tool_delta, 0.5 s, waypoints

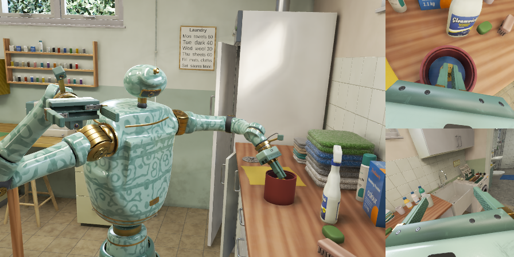R -219 135 673, 64 7 -77, -77 -1 -64, 110. L 381 454 1225, 51 73 -45, -67 0 -75, 10. Base. Camera 558, 1 22 98, 100 -4 0

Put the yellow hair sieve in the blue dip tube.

R500500500 L498500502500499500520 B500500500
